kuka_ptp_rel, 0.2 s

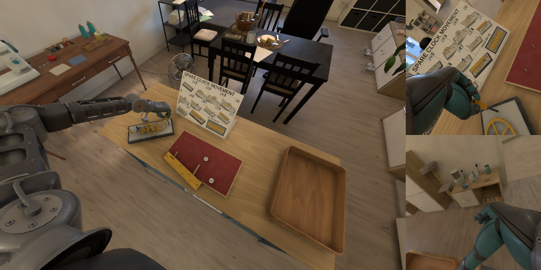R joints -56 11 68 144 54 -58 86, 255 -553 293, 78 25 -57, 9 -95 -29, 96, tips 15 -12 123, 21 106 124, 4 106 125, -13 107 122. L joints 54 86 -81 92 91 -23 -26, 511 540 133, 12 18 -98, -91 42 -3, 4, tips 15 -36 124, 24 -57 125, 6 -55 125, -10 -43 55. Torso joints 417. Base. Head 36 59. Camera 215 40 786, 42 31 -85, 59 -81 0

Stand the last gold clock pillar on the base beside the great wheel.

L: PTP_REL {A1 -0.30, A2 0.05, A3 0.04, A4 -0.52, A5 2.99, A6 0.89, A7 -2.52}
L: GRIP(0.0)
